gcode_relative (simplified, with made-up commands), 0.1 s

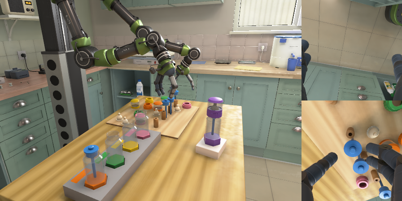R 581 -239 990, -1 -1 -100, -82 57 0, 45, tips 0 -32 145, 12 30 147, -12 30 146. L 601 221 895, 0 0 -100, -100 0 0, 126, tips 0 75 145, 12 -74 147, -12 -74 147. Base. Camera 748 -1087 1262, -26 91 -33, 96 26 -2

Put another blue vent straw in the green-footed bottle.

T1 G91 G1 X0.0 Y0.0 Z0.0 A0.0 B0.0 C0.0 S44.8
